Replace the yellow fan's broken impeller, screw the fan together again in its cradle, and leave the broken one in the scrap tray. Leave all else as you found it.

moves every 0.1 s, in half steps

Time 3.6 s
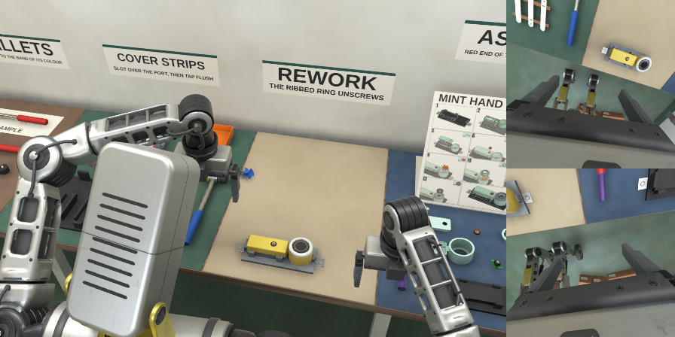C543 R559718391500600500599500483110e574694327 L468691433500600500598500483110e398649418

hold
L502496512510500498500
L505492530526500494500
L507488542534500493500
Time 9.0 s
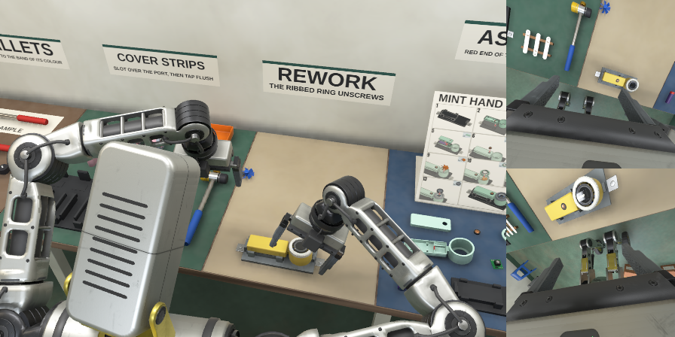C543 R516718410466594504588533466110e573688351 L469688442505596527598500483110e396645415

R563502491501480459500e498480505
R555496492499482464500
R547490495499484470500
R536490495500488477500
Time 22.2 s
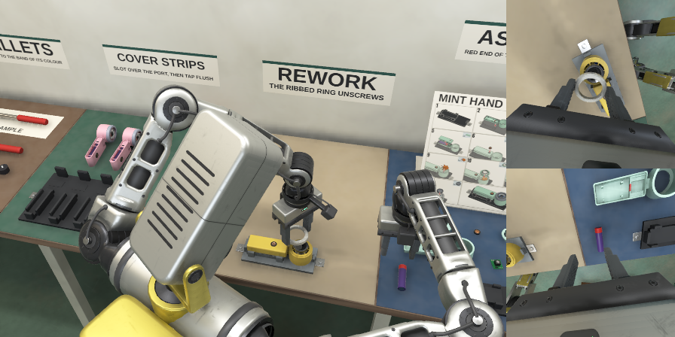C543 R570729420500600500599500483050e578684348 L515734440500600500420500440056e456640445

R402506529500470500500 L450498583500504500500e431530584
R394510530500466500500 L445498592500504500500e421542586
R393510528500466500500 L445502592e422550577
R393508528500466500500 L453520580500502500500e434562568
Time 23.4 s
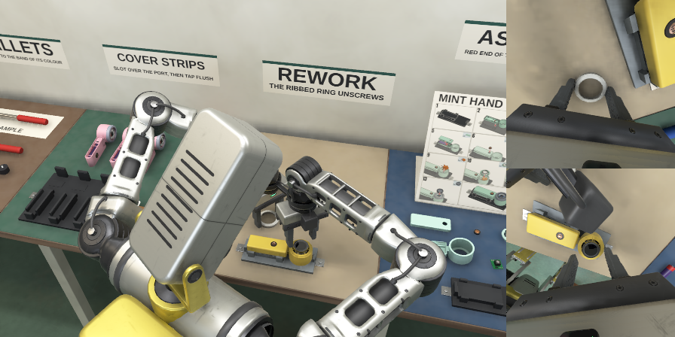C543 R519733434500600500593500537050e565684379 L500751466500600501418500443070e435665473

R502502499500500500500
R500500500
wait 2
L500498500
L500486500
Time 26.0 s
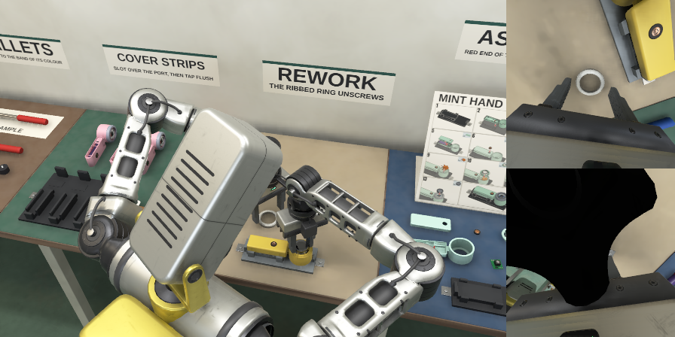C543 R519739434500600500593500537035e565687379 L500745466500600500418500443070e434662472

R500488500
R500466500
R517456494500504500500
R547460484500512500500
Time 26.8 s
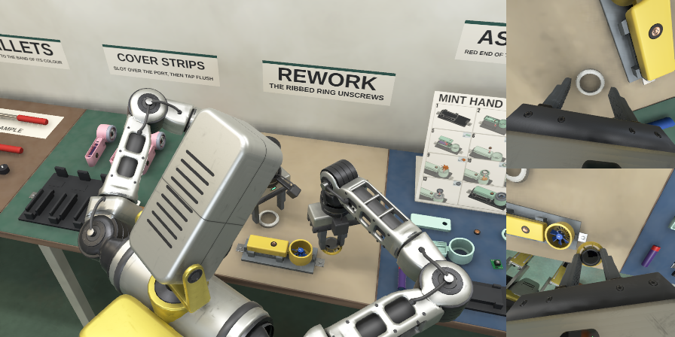C543 R539730427500600500598500520035e573684364 L500745466500600500418500443070e434662472

R587516471499524498500
R572542477499520498500
R547562484500512500500
R521572494500506500500
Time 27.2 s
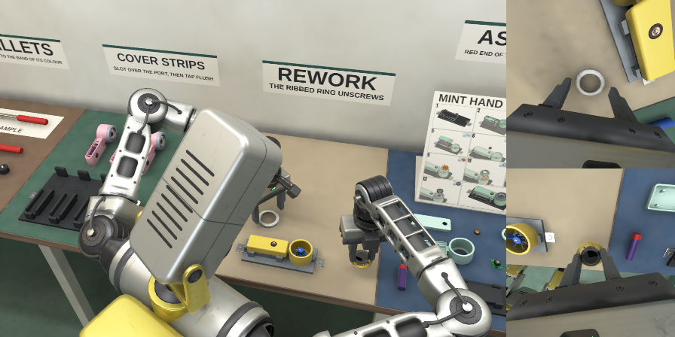C543 R554738422500600500600500505035e577689354 L500745466500600500418500443070e434662472

R504566499
R498546501
R500526500
hold
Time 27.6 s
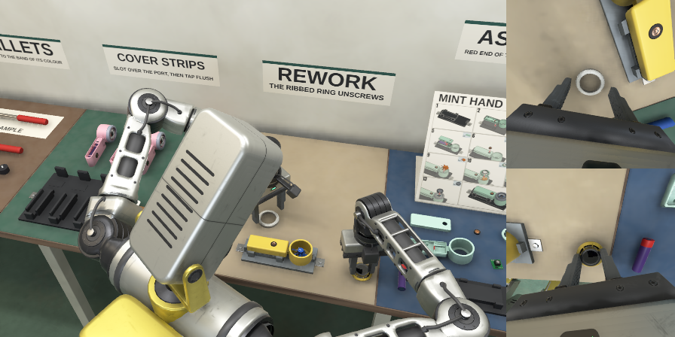C543 R555749422500600500600500505035e577693354 L500745466500600500418500443070e434662472

R500502500500500500515
hold
hold
hold
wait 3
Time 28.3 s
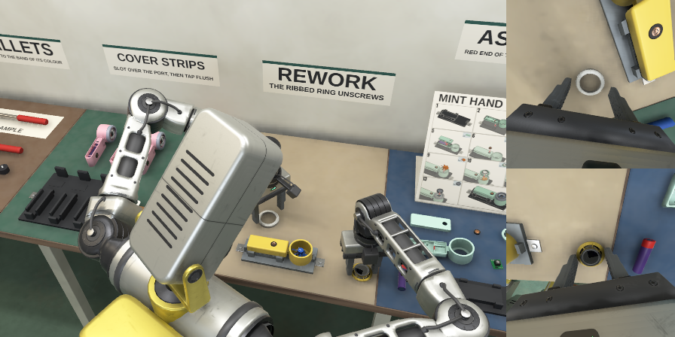C543 R555749422500600500600500505050e577694354 L500745466500600500418500443070e434662472

R500496500
R500476500e501482502
R498454501500502500526
R494448502501508504500
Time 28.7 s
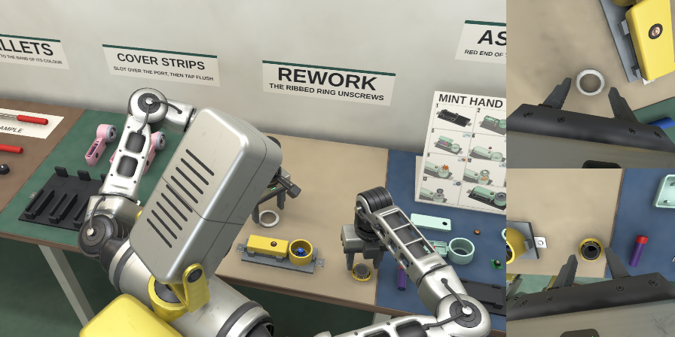C543 R555744422500600500600500504052e577690354 L500745466500600500418500443070e434662472

R491456504504518511500
R482474505506536521500
R473492508507550529500
R469502510504556533500
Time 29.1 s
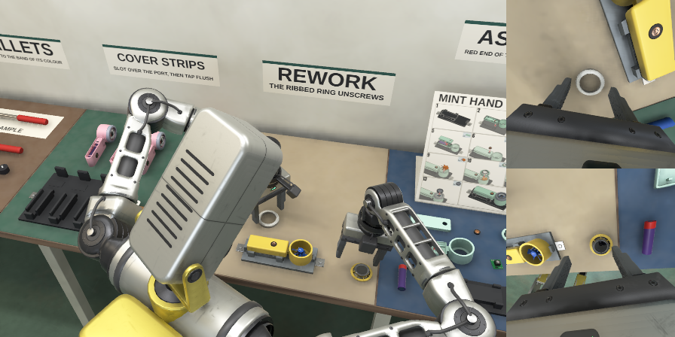C543 R551738423486599506597514480076e578690351 L500745466500600500418500443070e434662472

R471502509503556535500
R471502509501554536500
R471502507497554537500
R469500510493552539500
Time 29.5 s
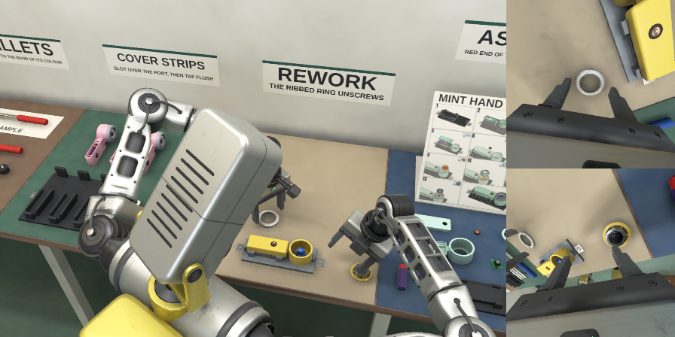C543 R544738425463591517569540440076e579695346 L500745466500600500418500443070e434662472

R471500509490550542500e502516478
R471498509489550543500e501516480
R473498508484548542500e501516480
R471498507482544543500
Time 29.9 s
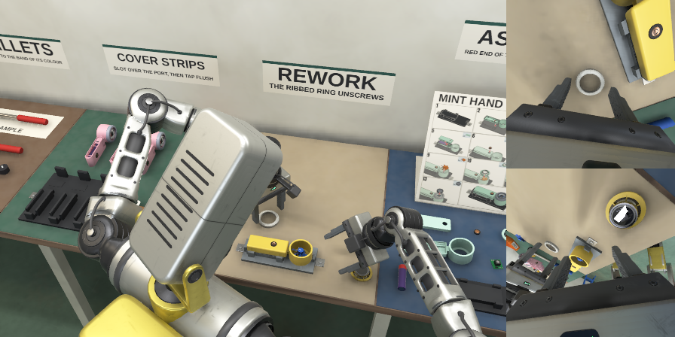C543 R537738427443578526528548417076e579698342 L500745466500600500418500443070e434662472

R471498509481542546500
R473496508477540547500
R475496507475538548500
R472498506474536549500
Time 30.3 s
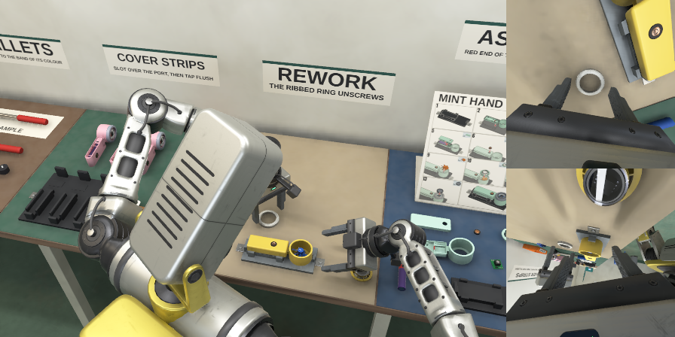C543 R531737429427560533486535407076e579703339 L500745466500600500418500443070e434662472

R472498506472532549500
R471498509470528550500
R470502511471524547500
R464516514481516533500
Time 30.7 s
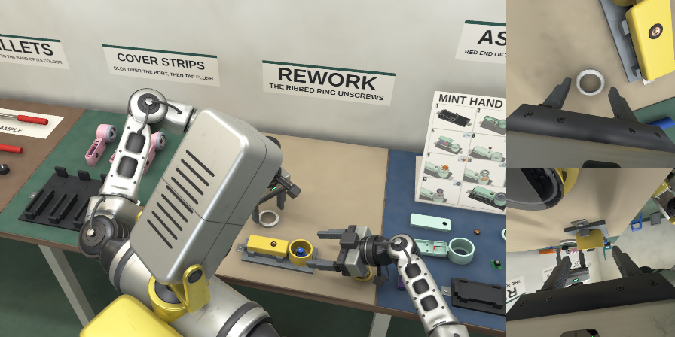C543 R525738431417540538460504408076e578709338 L500745466500600500418500443070e434662472

R461528515489508517500e494518517 L500496500
R463530516 L500474500
R469526514 L504452494500500500460
R481518507 L518446469500500500460
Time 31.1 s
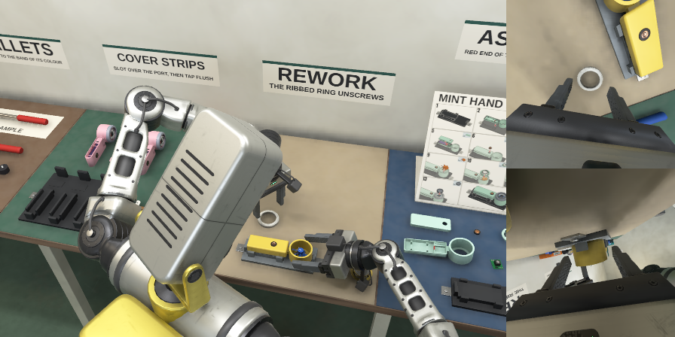C543 R518743434416537539458500409076e576713342 L500740466500600500418500443065e433660471

R494506502500500500474 L534454442500500500460
L547476420498500501486
L552498412
L553510409
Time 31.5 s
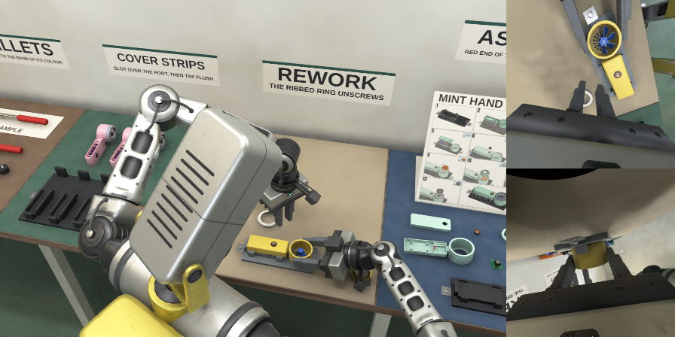C543 R517744434416537539458499409056e576714342 L511734448499600500418499443020e443656466

L552510412
R500502500502500499492 L543508428
L529504448
R500504500 L515502473
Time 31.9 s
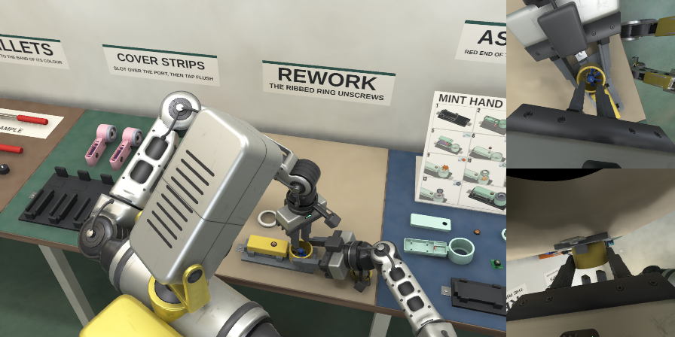C543 R517744434416537539458500409056e576714342 L519736434499600500418499443020e455656459

hold
hold
hold
hold
L500516500
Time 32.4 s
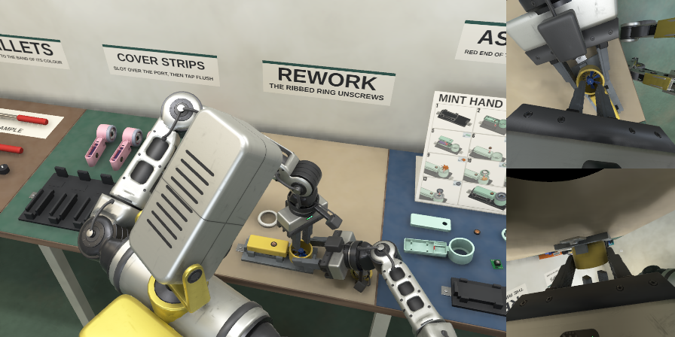C543 R517744434416537539458500409056e576714342 L519736434500600500418500443020e456656459

L500532500
L500536500
L500530500
L501518502
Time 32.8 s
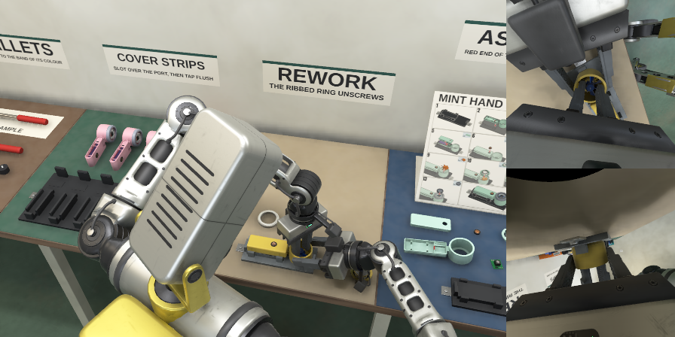C543 R517744434416537539458500409056e576714342 L519743434500600500418500443020e458659459

hold
hold
L500500500500500500488
hold
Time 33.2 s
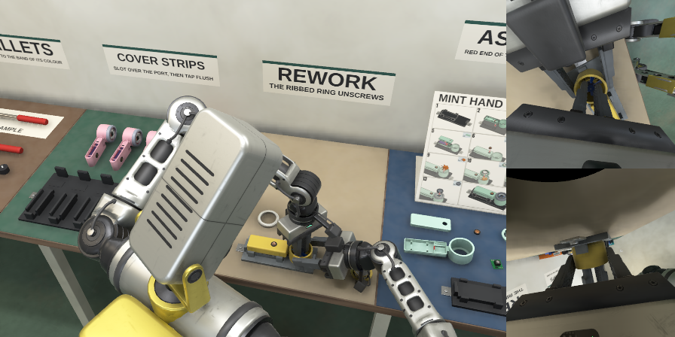C543 R518744434416537539458500409056e576714342 L519743434500600500418500443013e458659459

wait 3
L500492500
L500482500
L500472500
L502466499
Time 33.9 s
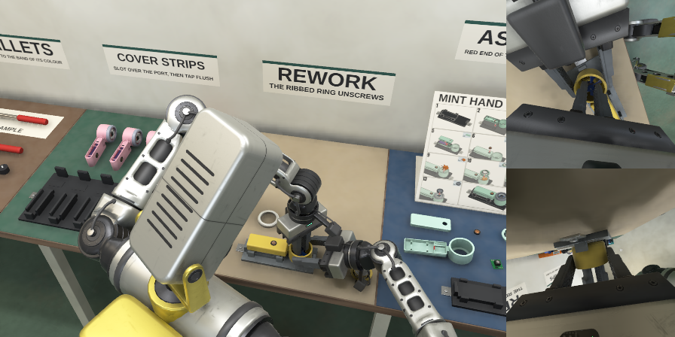C543 R517743435416536539458501409056e576714342 L519741434500600500418499443013e458658459

L502462499
L502464499
L500466500
hold
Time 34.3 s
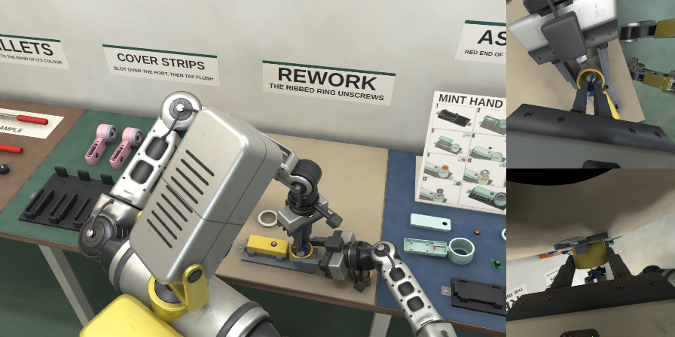C543 R517744434416537539458500409056e576714342 L519734434500600500418500443013e456655459

hold
L500508500
R500500500500500500500
hold
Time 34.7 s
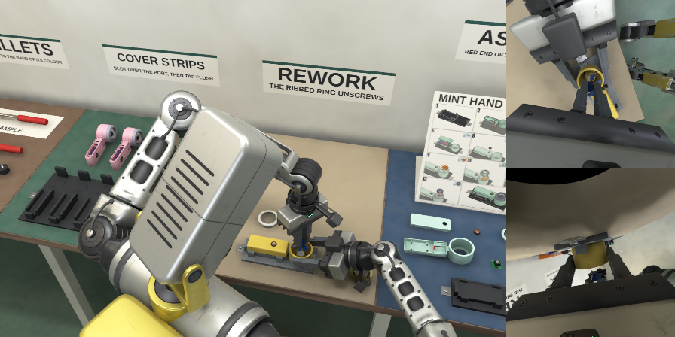C543 R517744434416537539458500409056e576714342 L519734434500600500418500443013e456655459

hold
hold
R500500500500500500520 L492486514502498499500
L482474532502494499500
L463478566502488499500
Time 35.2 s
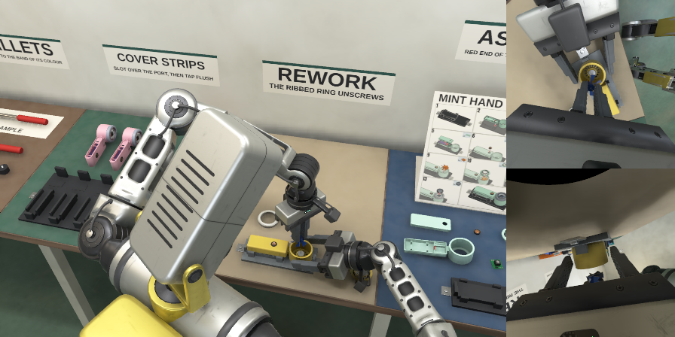C543 R517744434416537539458500409076e576714342 L517731437500600501419501442013e453654460

R504498499 L446496595504484499500
R516484492 L438504612506482498500
R531466486501498497474 L437504616506480500500
R542458482508494486500 L437500616506480500500
